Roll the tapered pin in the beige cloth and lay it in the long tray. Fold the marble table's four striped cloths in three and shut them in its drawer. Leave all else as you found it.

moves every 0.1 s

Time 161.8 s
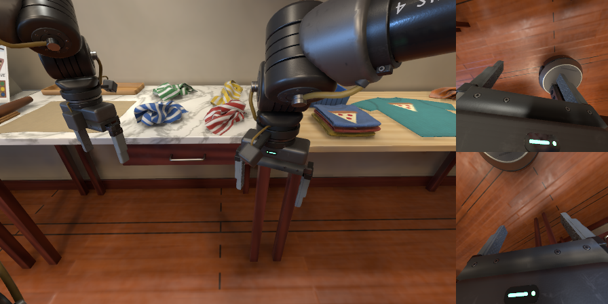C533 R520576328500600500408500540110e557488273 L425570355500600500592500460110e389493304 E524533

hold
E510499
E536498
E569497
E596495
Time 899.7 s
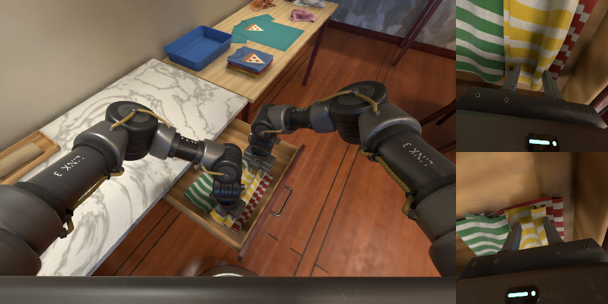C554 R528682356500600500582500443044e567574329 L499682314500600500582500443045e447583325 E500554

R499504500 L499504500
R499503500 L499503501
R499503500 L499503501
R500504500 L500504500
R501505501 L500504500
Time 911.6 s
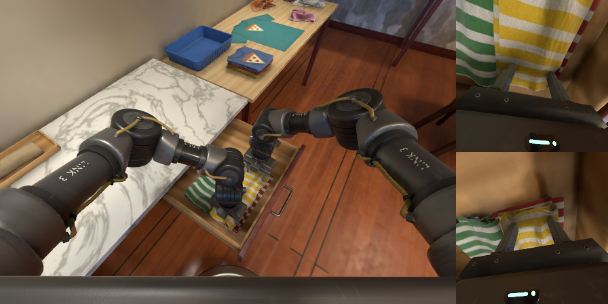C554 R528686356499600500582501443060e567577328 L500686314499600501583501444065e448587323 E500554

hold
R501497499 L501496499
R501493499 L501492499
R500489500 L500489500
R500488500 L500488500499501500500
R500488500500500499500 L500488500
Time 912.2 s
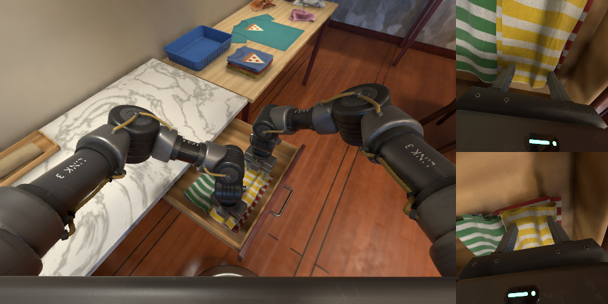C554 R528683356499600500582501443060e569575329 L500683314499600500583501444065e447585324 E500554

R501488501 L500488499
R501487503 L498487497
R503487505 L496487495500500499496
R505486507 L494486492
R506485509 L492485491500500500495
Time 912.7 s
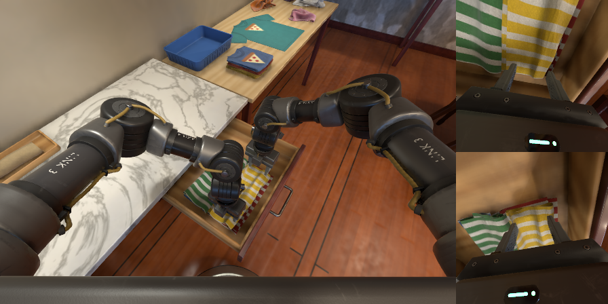C554 R530675358500600500582500443060e571570330 L499675312500600500582500443061e445581326 E500554

R505487508 L493487492
R505490507 L494490493
R503494504 L497495496
hold
hold
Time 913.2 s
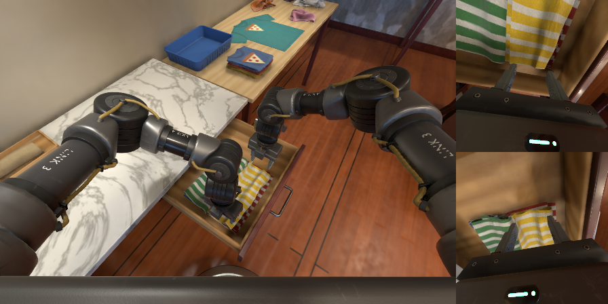C554 R532671361500600500582500443060e572567331 L496671309500600500582500443060e443579327 E500554

hold
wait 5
R497504499500499500489
R494509499500499500476
R492512499500500500500
R491512499500501500473
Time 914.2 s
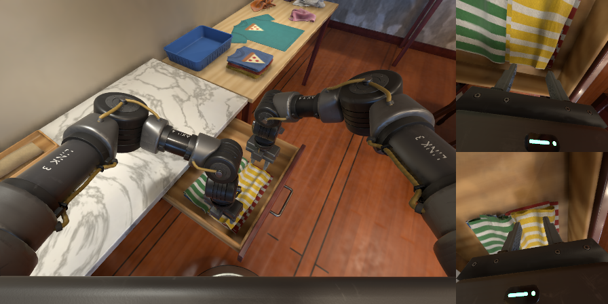C554 R530674360500600500583500444044e569569331 L496671309500600500582500443060e443579327 E500554

R490512499
R491512499500500500491
R492510500
R492509500
R493507500
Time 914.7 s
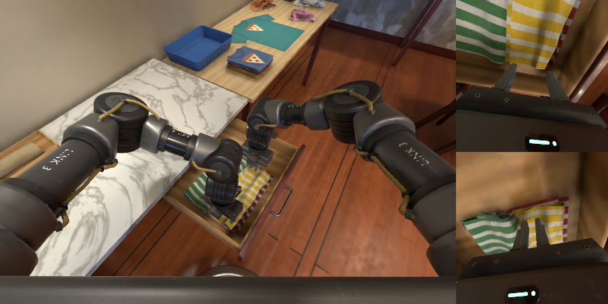C554 R525680360500600500583500444014e563574329 L496671309500600500582500443060e443579327 E500554

R494504501501500500496
R495502502
R495501503500500500500
R494501503
R494502502
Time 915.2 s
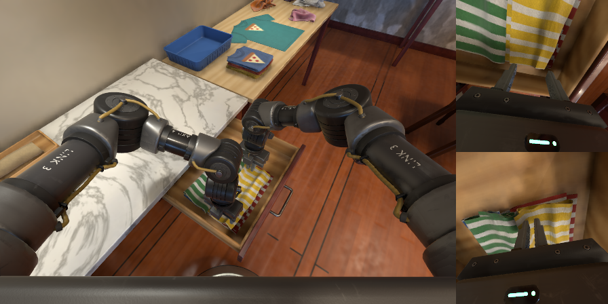C554 R522681361500600500583500444010e559576329 L496671309500600500582500443060e443579327 E500554

R495502502
R496501503500500500503
R496500503500500500503
R496500502500500500503
R496500502500500500495
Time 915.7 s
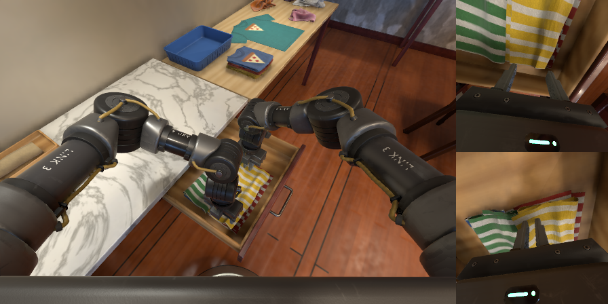C554 R520682363500600500583500444013e556577328 L496671309500600500582500443060e443579327 E500554

R496501503
R496501503
R496501502
R497501502
R498502502
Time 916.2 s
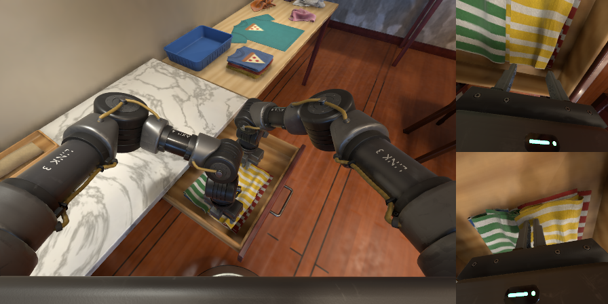C554 R518683364500600500583500444007e552578327 L496671309500600500582500443060e443579327 E500554

R498503502
R498503501
hold
hold
hold
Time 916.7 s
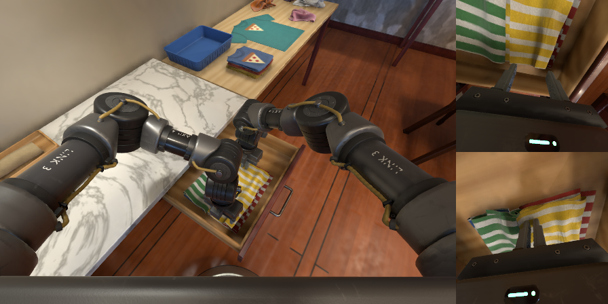C554 R517684364500600500583500444007e551579327 L496671309500600500582500443060e443579327 E500554

R500495500 L500496500
R500489500 L500492499e501491503
R501486500 L499489499500501500500e502486504
R500485500 L499489499e503485504
R500485499 L499489499e503484504
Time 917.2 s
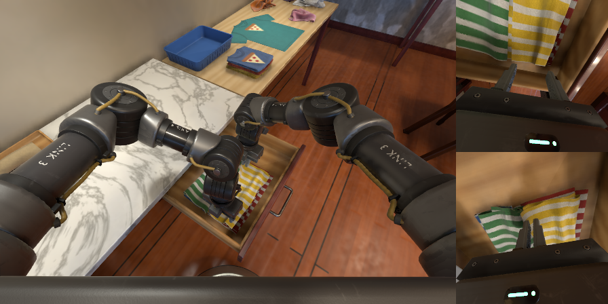C554 R517678364500600500583500444007e553575329 L496667309500600500582500443060e444574329 E500554

R502485498501500501504 L499488499500501500500e502484504
R504482497501500502500 L496484499500503500500e499483504
R506479494502500503508 L493481498500504500500
R509474492503500504500e535478505 L490475498500505500500e492476505
R511471489503500505504e540476503 L487470498500507500500e494464506
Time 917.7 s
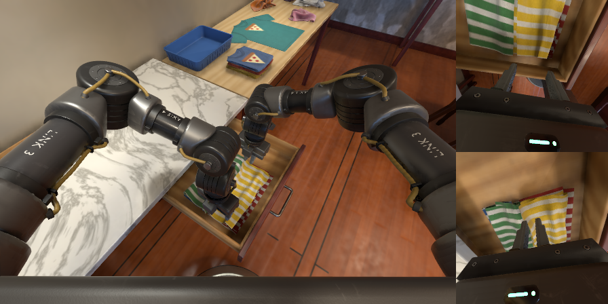C554 R520667361495600504582506444019e566566331 L492656308500600500578500437060e443565331 E500554

R512469487503500505500 L486468497500508500500e493461505
R513472486503500506504 L485470497499507500500
R517476483504500507500 L481471498499508500500
R519483479506500509503 L477473498500509501500
R523489475507500511500 L475475498500510500500
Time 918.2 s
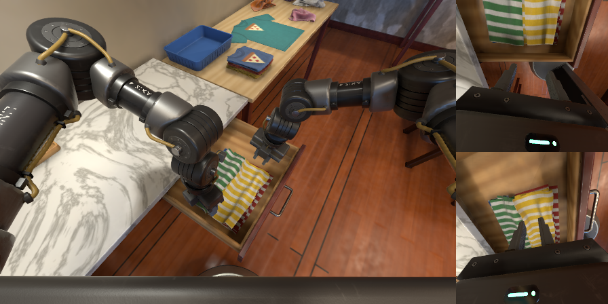C554 R528654354484598512581520445026e590557329 L484642307500600500569500427060e435548332 E500554

R526493472507499512504 L472475498500511500500e471474498
R527494471507499512500 L471476499500511500500e474465495
R527495470508500512504 L470476499500511501500e473464494
R526497470508500512500 L469477499499510501500e470471491
R525499471508500513500 L469478500499510500500
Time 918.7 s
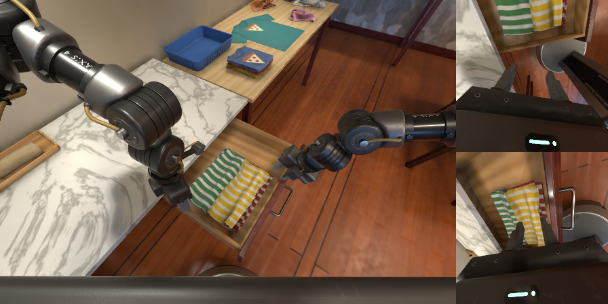C554 R542651339464590525574544450034e623562312 L468629306500600500553500415060e419532330 E500554

R523505474508500513500 L468481503500512500500
R521511476509500513504 L467484505500514500500
R519517478509500514500 L466486508500515501500
R518521480509500514500 L465487510500516501500
R519524481510500514500 L465488510500516500500
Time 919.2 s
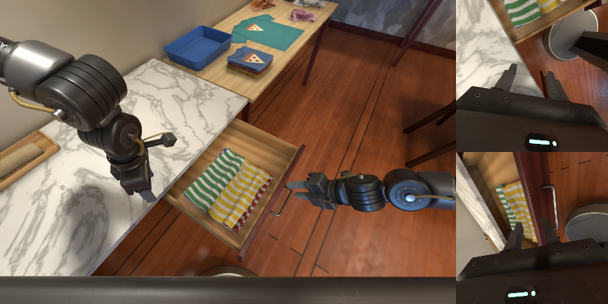C554 R553658326444574538561568458038e644574283 L450620309500600500529500404060e397525321 E500554

R518524481510500514503e511519464 L465489510500516500500
R518524481510500514500 L466490510500515501500
R516521483509500512500 L470490510500514501500
R513517486507500509500 L477492507500511500500e477495481
R509512490505500507500 L484494505500507500500
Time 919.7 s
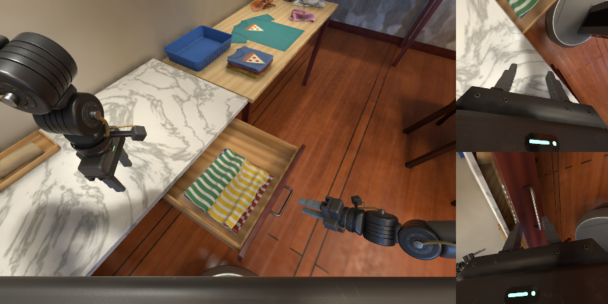C554 R562669317430552548543585471041e648583269 L434615314501600500503500400060e378523309 E500554

R504506495 L491498502500504500500
hold
R499500500 L500500501
hold
hold
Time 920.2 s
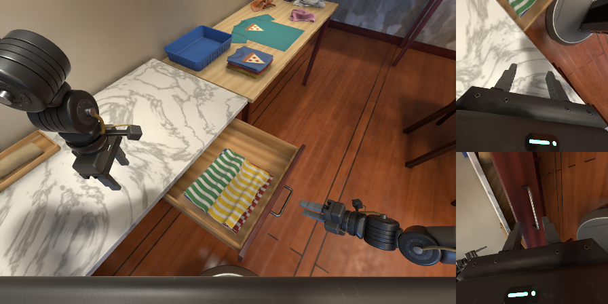C554 R562670316429550549541587472041e647585268 L432614315500600500500500400060e376523307 E500554

hold
R496503502
R493507505
R490510507
R489510507
R488511508
